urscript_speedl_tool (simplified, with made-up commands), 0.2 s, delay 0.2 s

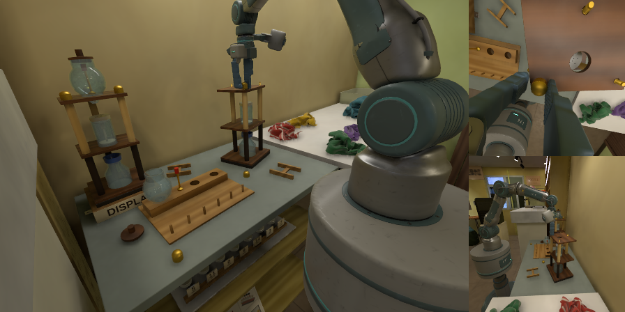R 44 98 910, 0 100 0, 79 0 62, 33. Base. Camera 453, -2 41 91, 100 6 0

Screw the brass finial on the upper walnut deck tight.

speedl(in_tool([0.032, -0.004, -0.001, 0.01, -0.02, -2.02]), a=5)
rq_move(160)
set_base([0.000, 0.000, 0.00])
